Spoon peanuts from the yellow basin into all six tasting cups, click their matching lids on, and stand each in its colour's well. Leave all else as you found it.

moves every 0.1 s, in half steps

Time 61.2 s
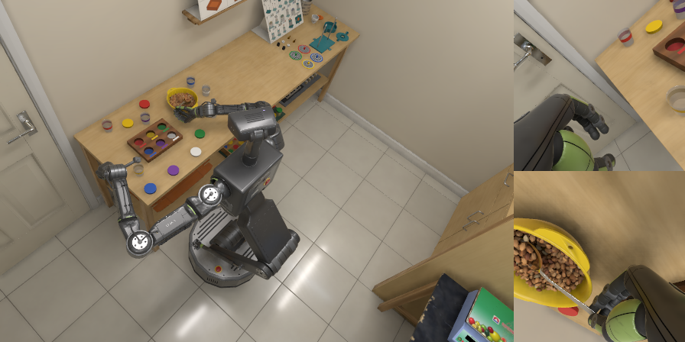C556 R451868575409500542495599488000t515542624i521553626m504552624r488546621l472550609e567844571 L397845446500600500571500429026t515474625i524433626m506433626r490460566l479461560e445811359

R499480494517510522500t501529485i498475488m500497499r500498499
R501472496502504516500
R504462499487498504500
R506456503478494497500
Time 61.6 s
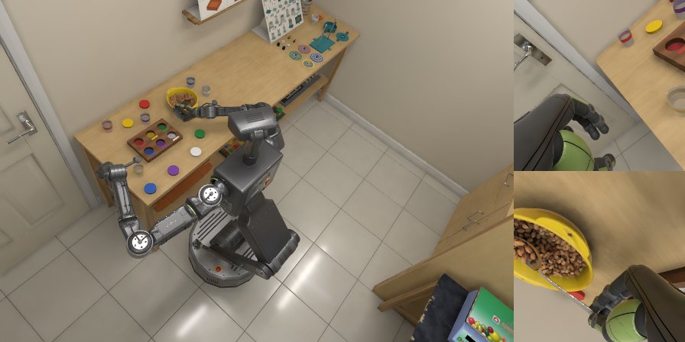C556 R451862574411494544487598486000t515542624i521554626m504552625r488547621l472550609e568846570 L397845446500600500571500429026t515474625i524433626m506433626r490460566l479461560e445811359

R505456505473492492500
R507454507471490492500
R505456507473490490500
R503466504480488485500
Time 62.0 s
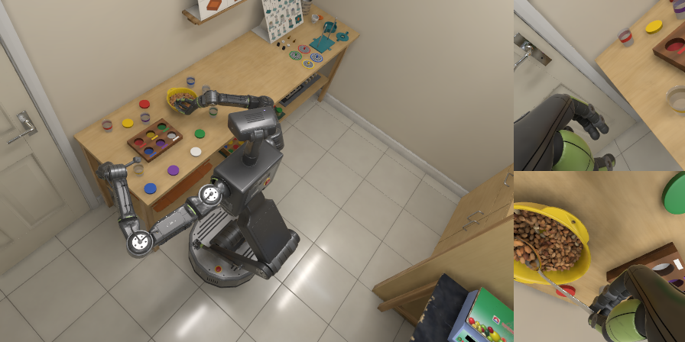C556 R451853575408509538495594466000t515542624i521554626m504552625r488547621l472550609e568837573 L397845446500600500571500429026t515474625i524433626m506433626r490460566l479461560e445811359

R500478498487486478500
R499490492496484471500
R500500488504484470500
R500510488517492480500
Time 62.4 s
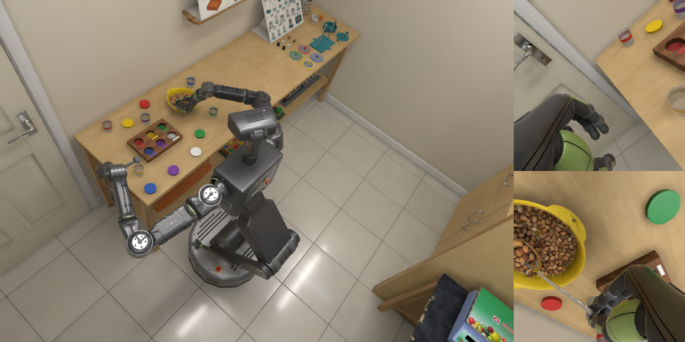C556 R451853573408527528517593466000t515542624i521554626m504552625r488547621l472550609e562830575 L397845446500600500571500429026t515474625i524433626m506433626r490460566l479461560e445811359

R498518486529502496500
R498524486533506506500
R498524488535508511500
R497520492531508510500
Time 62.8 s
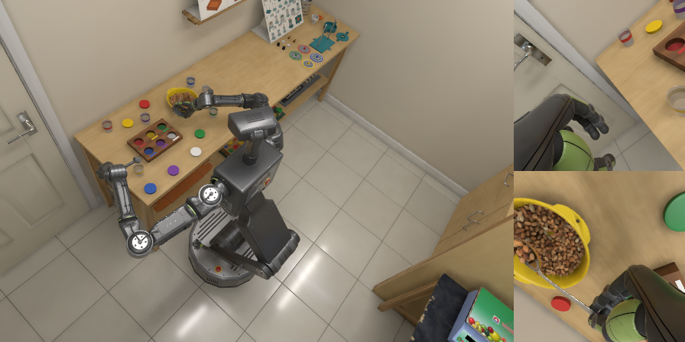C556 R450858571409516537512599489000t515542624i521554626m504552625r488547621l472550609e560833574 L397845446500600500571500429026t515474625i524433626m506433626r490460566l479461560e445811359

R499516496525506507500
R500506498514504504500t500528486i498474487
R502500498
hold
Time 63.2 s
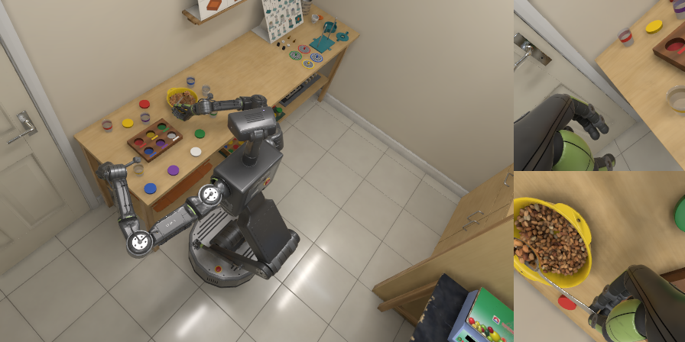C556 R449859571409510540510599497000t515542624i521553626m504552625r488547621l472550609e559835573 L397845446500600500571500429026t515474625i524433626m506433626r490460566l479461560e445811359

hold
hold
hold
hold
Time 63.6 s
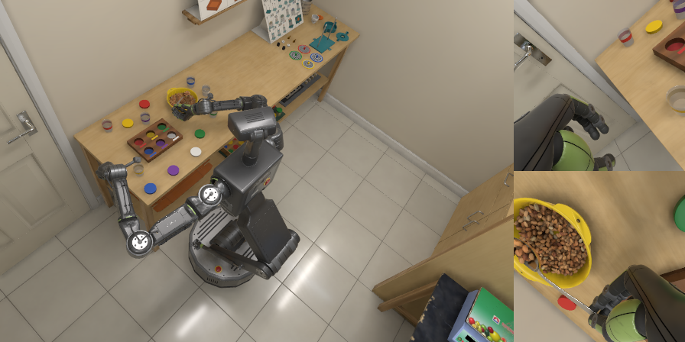C556 R449859571409510540510599497000t515542624i521553626m504552625r488547621l472550609e559835573 L397845446500600500571500429026t515474625i524433626m506433626r490460566l479461560e445811359

R502498500501502510500
R500496500501506522500
R500496500500508532500
R500494500499510538500
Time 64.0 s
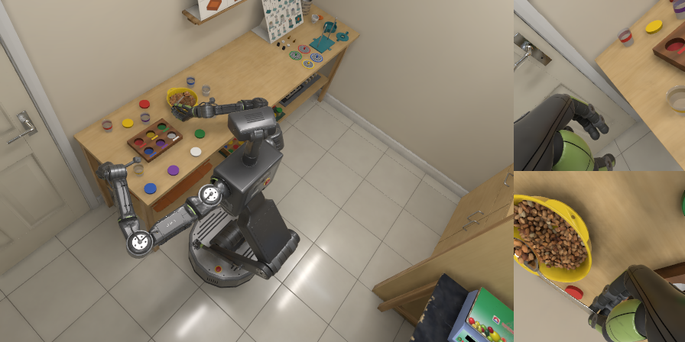C556 R449858571411494545492600497000t515542624i521553626m504552625r488547621l472550609e562839572 L397845446500600500571500429026t515474625i524433626m506433626r490460566l479461560e445811359

R504490503495510540500
R508486503490506533500
R511476510478496511500
R514468516467486492500
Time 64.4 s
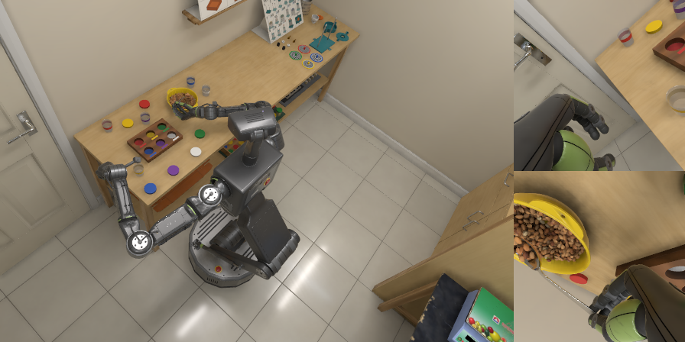C556 R450854572413487547477596484000t515542624i521553626m504552625r488547621l472550609e567844571 L397845446500600500571500429026t515474625i524433626m506433626r490460566l479461560e445811359

R514462520462482483500
R512466520462482481500
R506474513471480476500
R501486504484480470500
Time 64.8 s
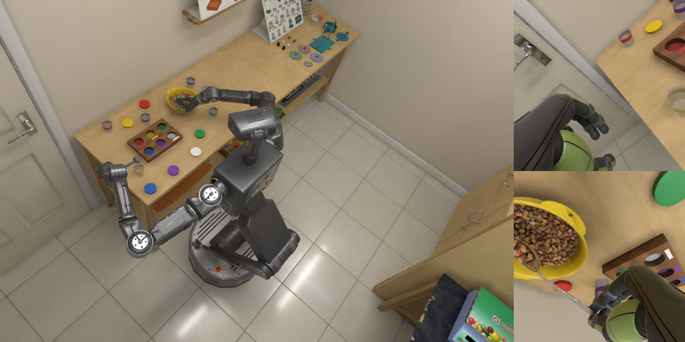C556 R452850576407512536496592460000t515542624i521553626m504552625r488547621l472550609e569830575 L397845446500600500571500429026t515474625i524433626m506433626r490460566l479461560e445811359

R497502494499480464500i498474486
R494512483511480459500
R496518481516482458500
R498520484517484464500
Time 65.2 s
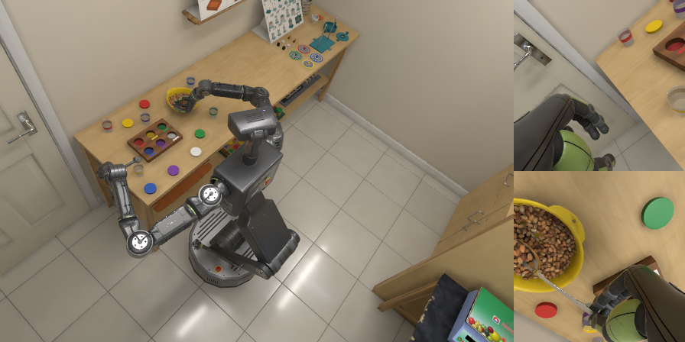C556 R450854572410537524529591469000t515542624i521553626m504552625r488547621l472550609e559824575 L397845446500600500571500429026t515474625i524433626m506433626r490460566l479461560e445811359

R501520490524494485500
R505520495531506508500
R506520499533512523500
R504518501531512528500
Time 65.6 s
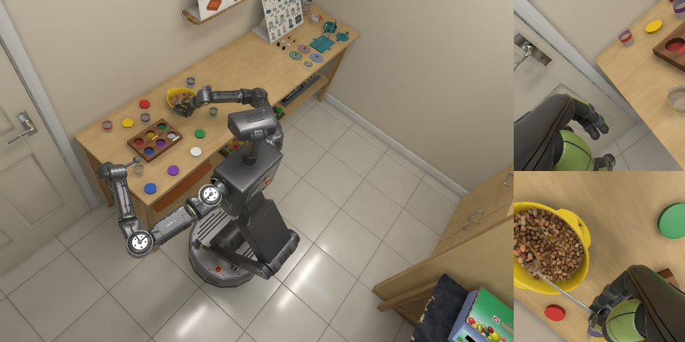C556 R450858571409524535522597489000t515542624i521553626m504552625r488547621l472550609e558825575 L397845446500600500571500429026t515474625i524433626m506433626r490460566l479461560e445811359

R500512500525508525500
R500508502518506518500
R502502502511504510500
hold
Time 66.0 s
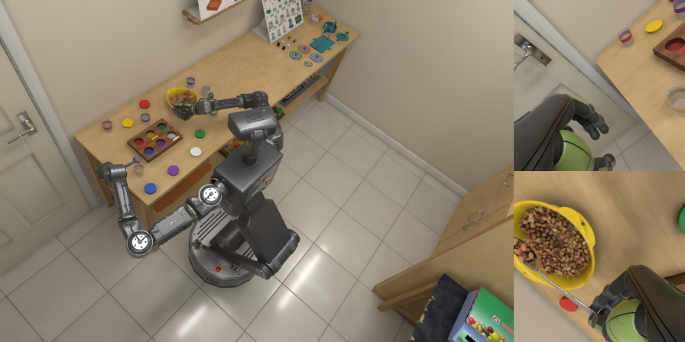C556 R450859572409510540510599499000t515542624i521553626m504552625r488547621l472550609e560830574 L397845446500600500571500429026t515474625i524433626m506433626r490460566l479461560e445811359

hold
hold
hold
hold
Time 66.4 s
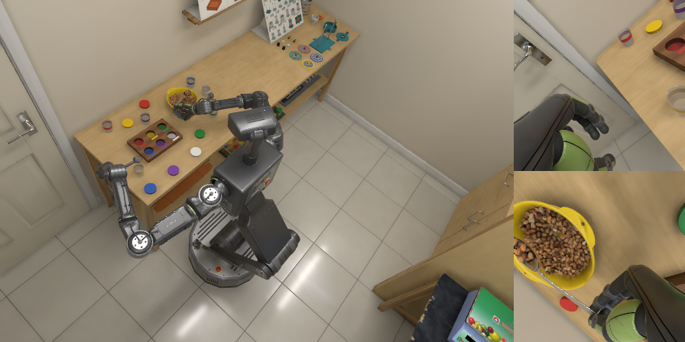C556 R450859572409510540511599499000t515542624i521553626m504552625r488547621l472550609e560830574 L397845446500600500571500429026t515474625i524433626m506433626r490460566l479461560e445811359

hold
Rt500528486i498473485m501498499r501498499
R504498499
R520498488500506502500
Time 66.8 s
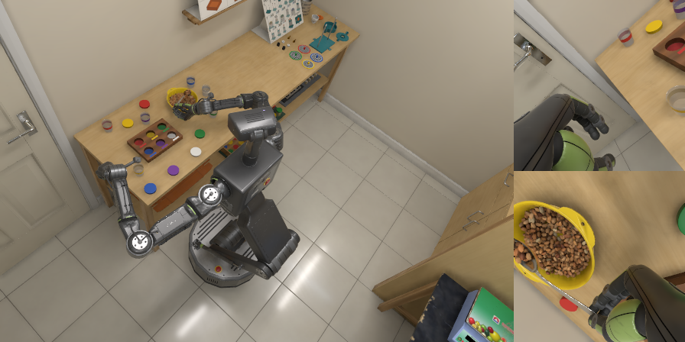C556 R451859571409510541510599499000t515541624i521553626m504553625r488548622l472550609e560830574 L397845446500600500571500429026t515474625i524433626m506433626r490460566l479461560e445811359

R541498477502512502500
R561496466502516500500
R576498460502520500500
R582498456502522502500
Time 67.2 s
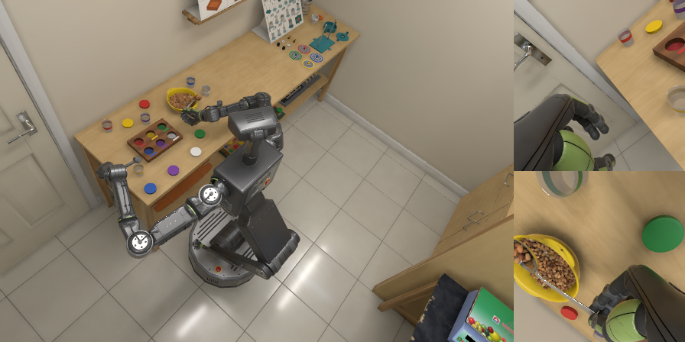C556 R464859564415509552510600499000t515541624i521553626m505553625r488548622l472550609e564832574 L397845446500600500571500429026t515474625i524433626m506433626r490460566l479461560e445811359

R580498456502522502500
R569500463502520502500
R554500471502516502500
R530498484502510500500
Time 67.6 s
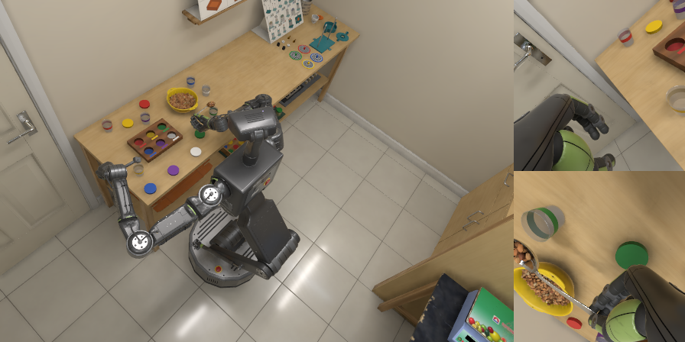C556 R478859557422507562508600499000t515541624i521553626m505553625r488548622l472550609e566835574 L397845446500600500571500429026t515474625i524433626m506433626r490460566l479461560e445811360

R511498495
hold
hold
hold
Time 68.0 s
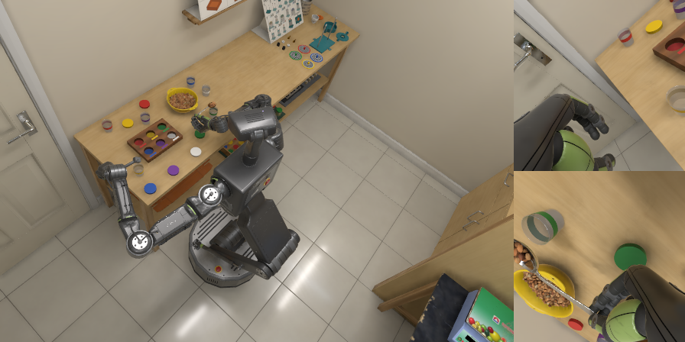C556 R478859557423507563508600499000t515541624i521553626m505553625r488548622l472550609e566835574 L397845446500600500571500429026t515474625i524433626m506433626r490460566l479461560e445811360

hold
hold
R504496501491500505500
R504494501484498512500
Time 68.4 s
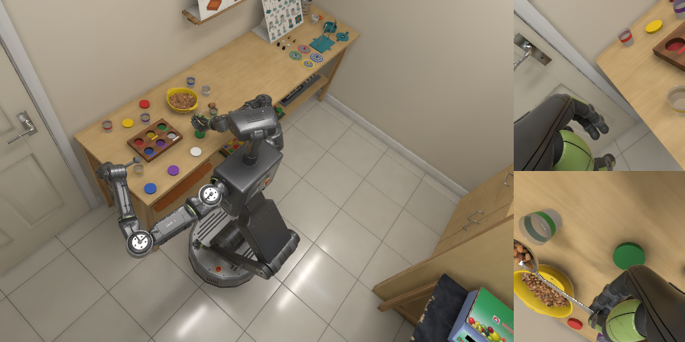C556 R478859557423508563506600495000t515541624i521553626m505553625r488548622l472550609e566835574 L397845446500600500571500429026t515474625i524433626m506433626r490460566l479461560e445811360

R506494503478498517500
R509492507473498519500
R511486510471498520500
R513480512471500520500
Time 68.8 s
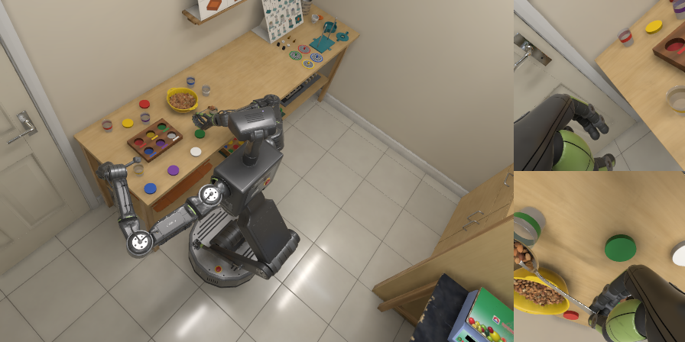C556 R480857559421509561492596475000t515541624i521553626m505553625r488548622l472550609e577834574 L397845446500600500571500429026t515474625i524433626m506433626r490460566l479461560e445811360

R514476516473500521500
R516472518473498521500
R517470520473498519500
R517472520475500519500
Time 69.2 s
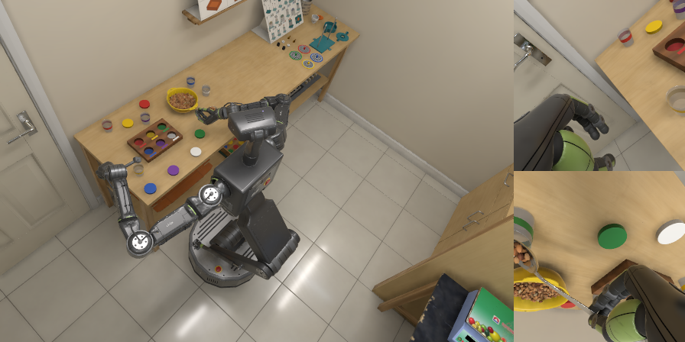C556 R483851563420510559478587456000t515541624i521553626m505553625r488548622l472550609e591829574 L397845446500600500571500429026t515474625i524433626m506433626r490460566l479461560e445811360

R517474520475500519500t501527487
R517474520475500519500
R517476522477500519500
R519478523477498519500
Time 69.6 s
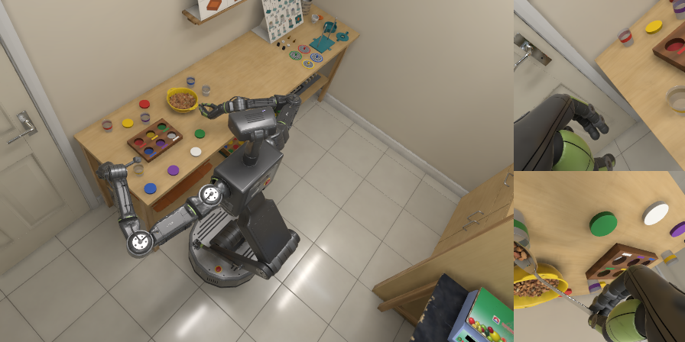C556 R486846567418509557467573441000t515541624i521552626m505553625r488548622l472550609e603824571 L397845446500600500571500429026t515474625i524433626m506433626r490460566l479461560e445811360

R521478525475498519500
R523478527473498519500
R523480527473498521500
R522482529473500521500
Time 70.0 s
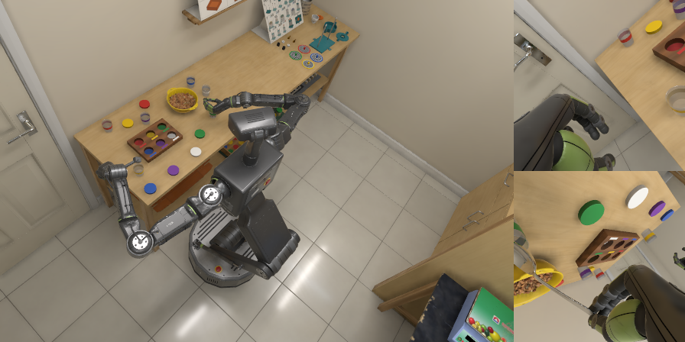C556 R491842573417508555458554427000t515541624i521552626m505553625r488548622l472550609e614818566 L398845446500600500571500429026t515474625i524433626m506433626r490460566l479461560e445811360

R521486525476500517500
R517490520480498514500
R514492516484498512500
R514494518484500512500
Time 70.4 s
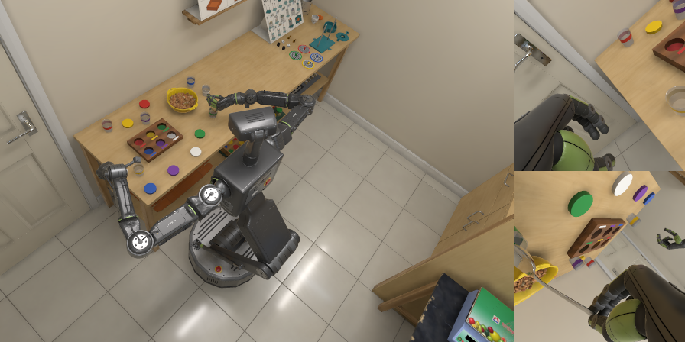C556 R494840578416508554453540421000t515541624i521552626m505553625r488548622l472550609e619815563 L398845446500600500571500429026t515474625i524433626m506433626r490460566l479461560e445811360

R514494516486500512500
R512494516486500512500
R507496509
R503496504497500504500
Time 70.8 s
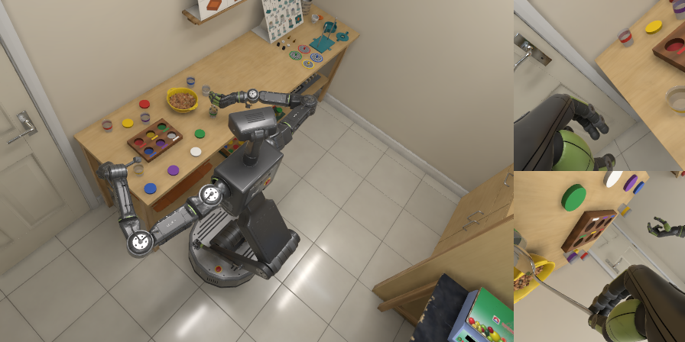C556 R496839581416507554450529418000t514541624i521552626m505553625r488549622l472550609e621813561 L398845446500600500571500429026t515474625i524433626m506433626r490460566l479461560e445811360

hold
hold
hold
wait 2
R498500498
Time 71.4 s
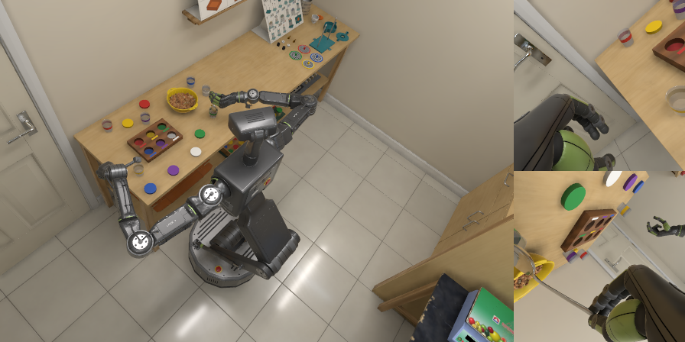C556 R496839581416506554450529418000t514541624i521552626m505553625r488549622l472550609e621813561 L398845446500600500571500429026t515474625i524433626m506433626r490460566l479461560e445811360

hold
Rt502528487i497475487m500498500
hold
hold
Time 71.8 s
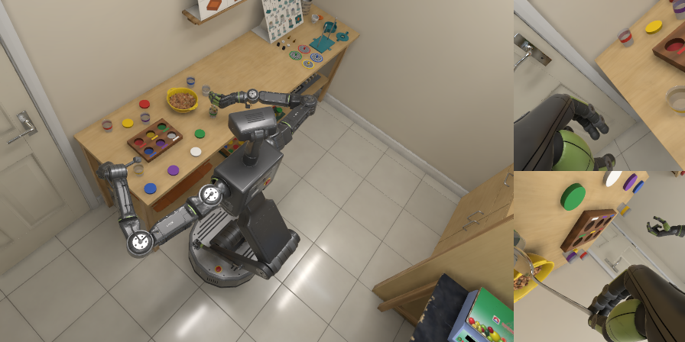C556 R496839581416506554450529418000t515541624i522552626m505553626r488549622l472550609e621814561 L398845446500600500571500429026t515474625i524433626m506433626r490460566l479461560e445811360

R500470498500500498500
R499446496503500496500
R491456489507500493500
R482476485511502489500
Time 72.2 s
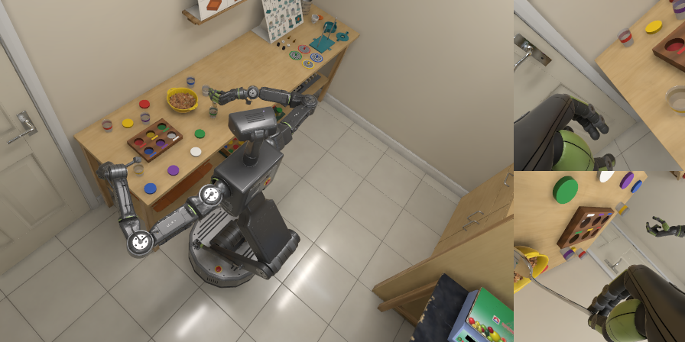C556 R495831579416507553452534419000t515541624i522551626m505553626r488549622l472550609e621813562 L398845446500600500571500429026t515474625i524433626m506433626r490460566l479461560e445811360

R478482485516502488500
R471486490516506488500
R454496498511512489500
R439502502510516489500
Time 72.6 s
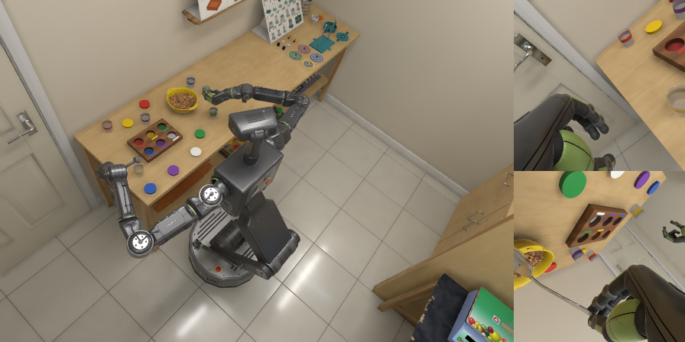C556 R486830577419509559451546426000t515541624i522551626m505553626r488549622l472550609e612818567 L398845446500600500571500429026t515474625i524433626m506433626r490460566l479461560e445811360

R427506506510518489500
R410508508511522489500e378544538
R400510509512524487500e359536532
R396512508512524485500
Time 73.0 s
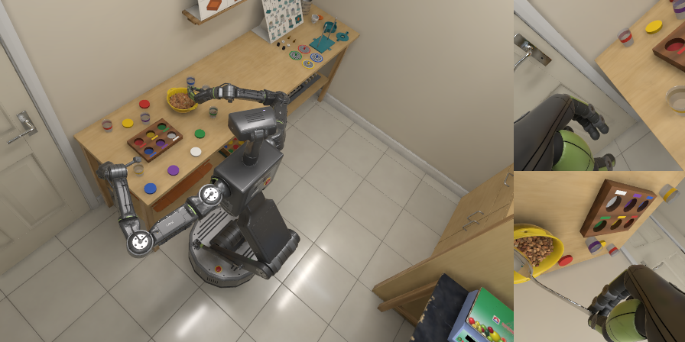C556 R467832580431511571445556438000t515541624i522551626m505553626r488549622l472550609e587827575 L397845446500600500571500429026t515474625i524433626m506433626r490460566l479461560e445811360

R394514508512524485500
R396514508512526487500
R396516508512526487500
R396516508510524485500t503528487i497476487m500497498r501495497
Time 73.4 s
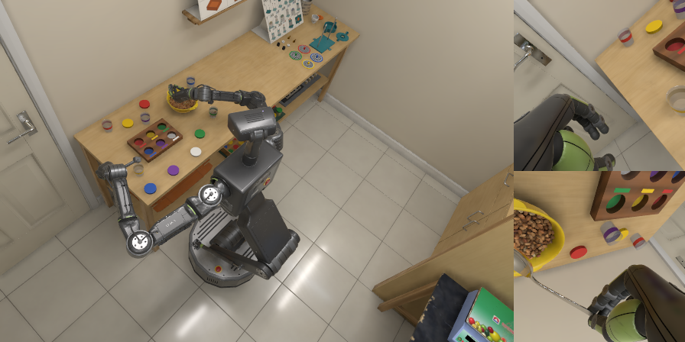C556 R447835582444510582441565452000t515541624i522551626m505553626r488549622l472550609e555830573 L397845446500600500571500429026t515474625i524433626m506433626r490460566l479461560e445811360

R402514507510522485500
R419512505510518489500
R445510505507512493500m500498499r500497498
R475504505
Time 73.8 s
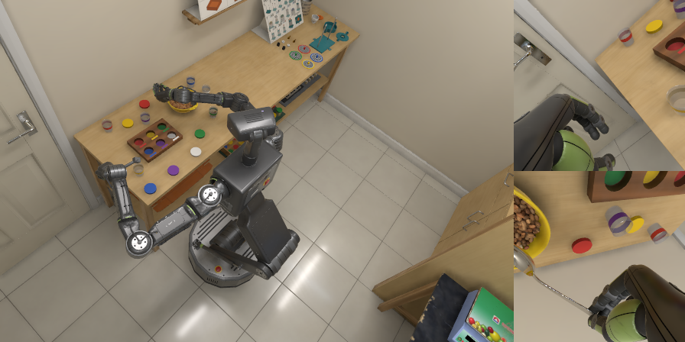C556 R429838583457509590441573465000t515541624i521552626m504552625r488548621l472550609e533828565 L397846446500600500571500429026t515474625i524433626m506433626r490460566l479461560e445811359

R497502504500500498500
hold
hold
hold
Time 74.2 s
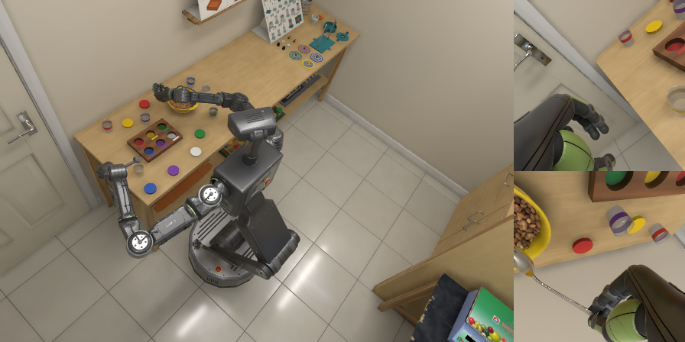C556 R428838583457509590442573465000t515541624i521552626m504552625r487548621l472550609e532828564 L397845446500600500571500429026t515474625i524433626m506433626r490460566l479461560e445811359

hold
R502498502
R504498503
hold
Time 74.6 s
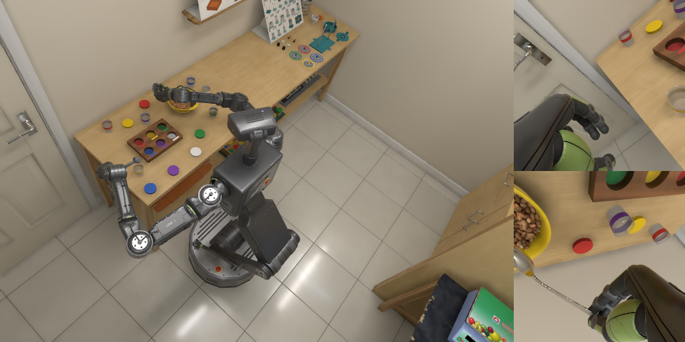C556 R428838584457509590442573465000t515541624i521552626m504552625r487548621l472550609e532828564 L397845446500600500571500429026t515474625i524433626m506433626r490460566l479461560e445811359

hold
hold
R504524499497504508500
R504550499494506515500r501498499
R504562499494504511500
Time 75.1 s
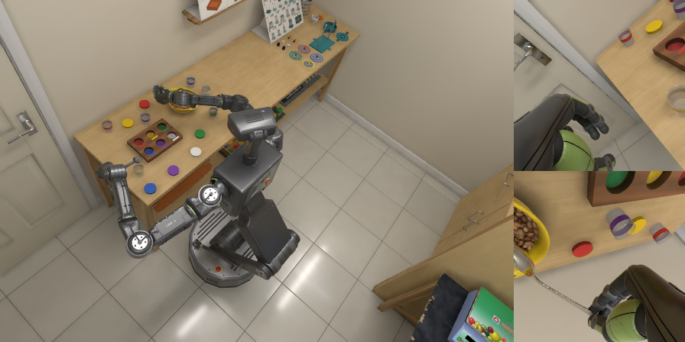C556 R428844583459509591437569465000t515541624i521552626m504552625r487548621l472550609e533832564 L397845446500600500571500429026t515474625i524433626m506433626r490460566l479461560e445811359

R506556501497502506500
R508550501500500500500
R510544503503500494500
R515536506506500485500
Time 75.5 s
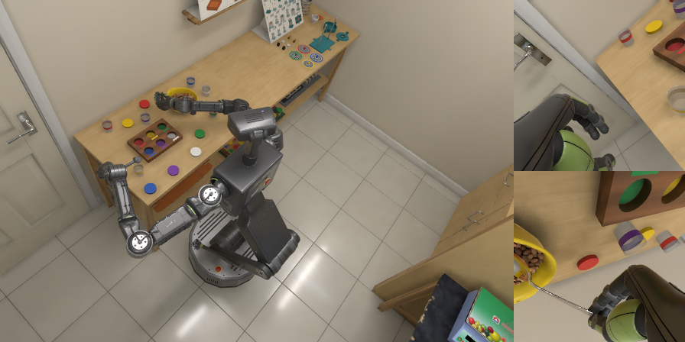C556 R429856584460509591437569465000t514541624i521551625m504553625r488550622l472550609e535838563 L397845446500600500571500429026t515474625i524433626m506433626r490460566l479461560e445811359

R521532509509500477500
R523528511511500475500
R521528509511502475500
R513528506512502473500
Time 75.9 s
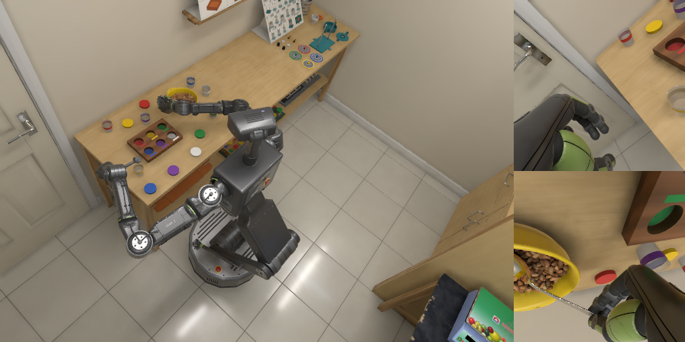C556 R433863586461509592450582471000t514541624i521551625m504553625r488550622l472550609e535838563 L397845446500600500571500429026t515474625i524433626m506433626r490460566l479461560e445811359

R508528501512500473500
R504526499512500471500
R500524500512500469500
R494516497512500467500
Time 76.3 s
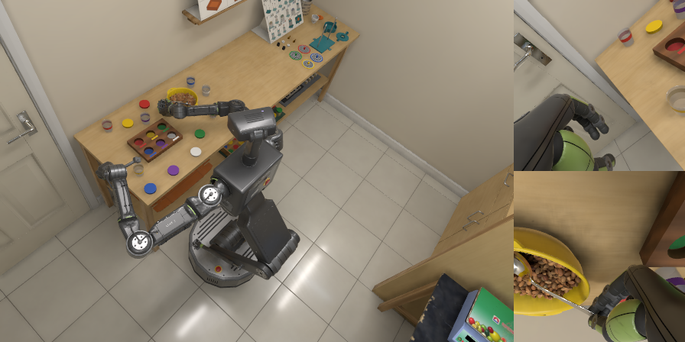C556 R434869586463508593469593480000t514541624i521551626m504553625r488550622l472550609e529837560 L397845446500600500571500429026t515474625i524433626m506433626r490460566l479461560e445811359

R493506495516502470500
R493494495523506481500
R492484497529510496500
R492480497528512504500
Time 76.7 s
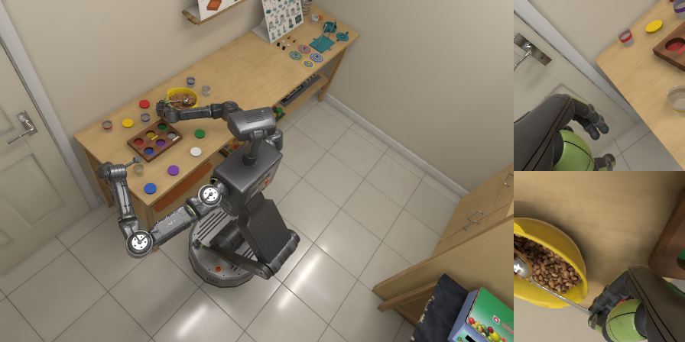C556 R432868585468497595483598497000t514541624i521551626m504553625r488549622l472550609e521835553 L397845446500600500571500429026t515474625i524433626m506433626r490460566l479461560e445811359

R494478497523508507500
R500470498507502509500
R506462499488496513500
R510456501478492515500
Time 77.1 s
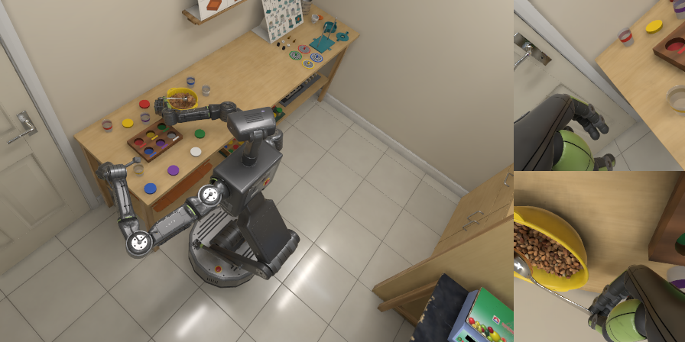C556 R431863585471489595477597505000t514541624i521551626m504553625r488549622l472550609e521834553 L397845446500600500571500429026t515474625i524433626m506433626r490460566l479461560e445811359

R510454501474492515500t505528487e530478532
R510454501474492515500e526476530
R510458503474490513500
R506470503476488501500
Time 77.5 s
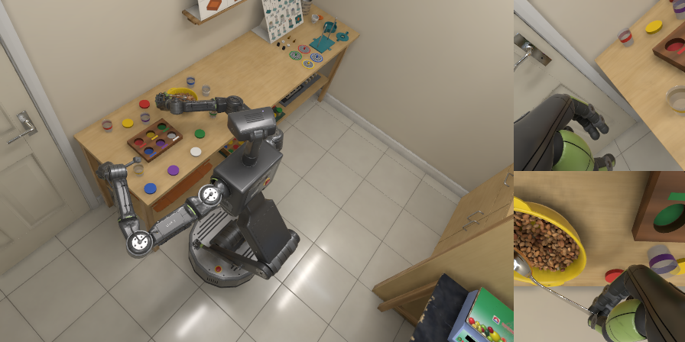C556 R433854585465506593467592482000t515541624i521551626m504553625r488549622l472550609e527830560 L397845446500600500571500429026t515474625i524433626m506433626r490460566l479461560e445811359

R500480500477486489500
R497492496479484479500
R493500493483484476500
R491510493499492476500
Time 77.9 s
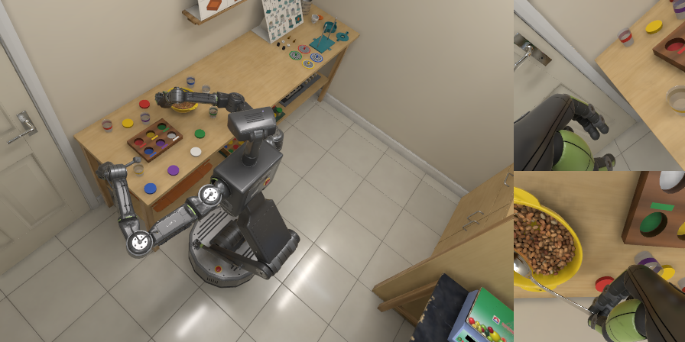C556 R431853584457525587482592465000t515541624i521551626m504553625r488549621l472550609e527825561 L397845446500600500571500429026t515474625i524433626m506433626r490460566l479461560e445811359

R489518492519502478500
R489522492529508482500
R491524495532510484500
R494522499528508486500
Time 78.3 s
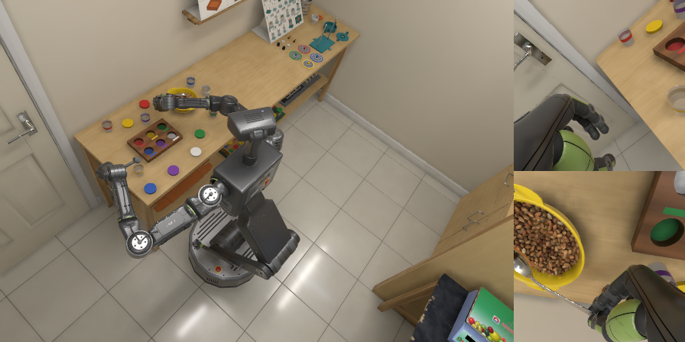C556 R429857583463515592494598482000t515541624i521551626m504553625r488549621l472550609e518825553 L397845446500600500571500429026t515474625i524433626m506433626r490460566l479461560e445811359

R498516500522506489500
R502506500
R504500501504500499500
hold
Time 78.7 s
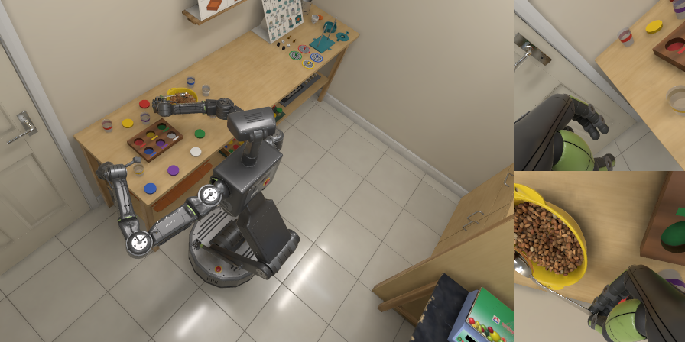C556 R428859583466507594499600492000t515541624i521551626m504553625r488549621l472550609e515826550 L397845446500600500571500429026t515474625i524433626m506433626r490460566l479461560e445811359

R502498500
hold
hold
hold
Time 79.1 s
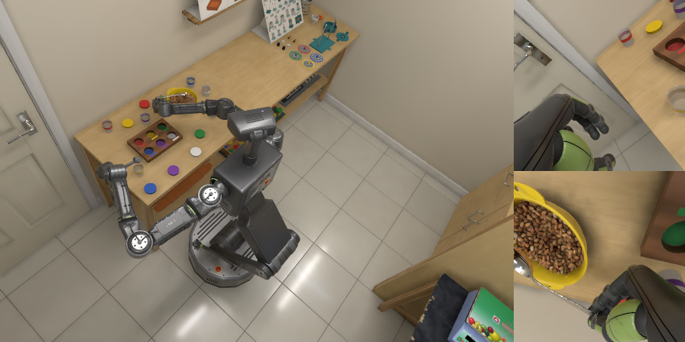C556 R428860583466507594499600493000t515541624i521551626m504553625r488549621l472550609e515826550 L397845446500600500571500429026t515474625i524433626m506433626r490460566l479461560e445811359

R505492493496492503500
R506486485491484509500
R511482479488476513500
R513478476486472514500
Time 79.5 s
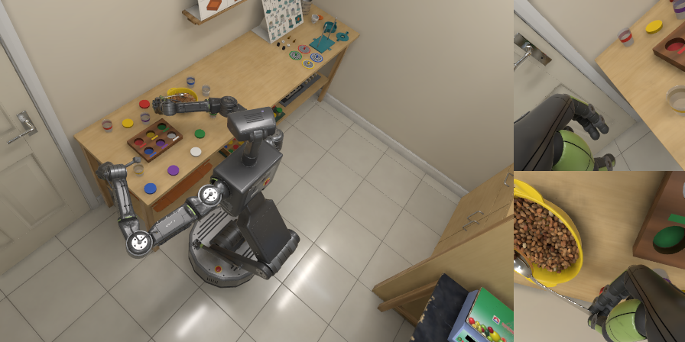C556 R428858580455510589495599486000t515541624i521551626m504553625r488549621l472550609e520827555 L397845446500600500571500429026t515474625i524433626m506433626r490460566l479461560e445811359

R517476478484470514500
R519476480484468514500t504528487r500498499
R520478483484468516500
R520478486484470516500
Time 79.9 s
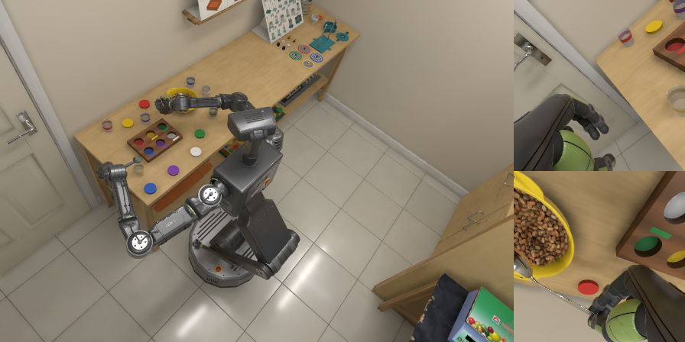C556 R431853574435514575489595472000t515541624i521551626m504553625r487549621l472550609e533828565 L397845446500600500571500429026t515474625i524433626m506433626r490460566l479461560e445811359

R521480491486470514500
R523480491486470514500
R525482495484470514500
R526482499484468514500e564500523
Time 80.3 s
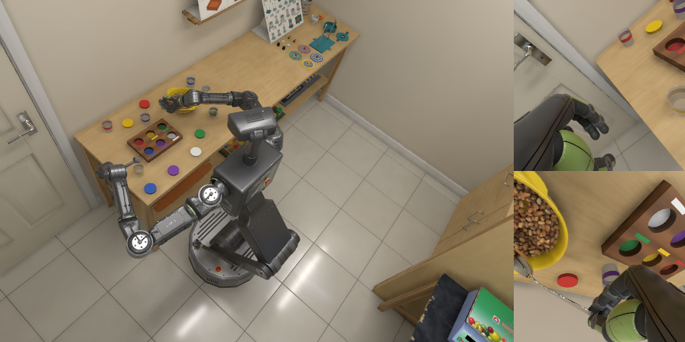C556 R434850572420514559486591460000t515541624i521551626m504553625r487549621l472550609e547829571 L397845446500600500571500429026t515474625i524433626m506433626r490460566l479461560e445811359

R528484502484468514500e566496521
R527486506484470516500
R523490507480474515500
R519492511476480515500
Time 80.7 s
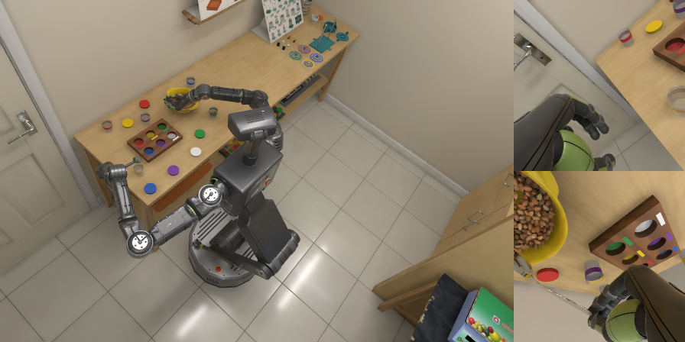C556 R440846572407510536487582444000t515541624i521551626m504553625r487549622l472550609e560829574 L397845446500600500571500429026t515474625i524433626m506433626r490460566l479461560e445811359

R515498512472488514500
R509506511470494512500
R505524509479498507500
R505540507490500503500
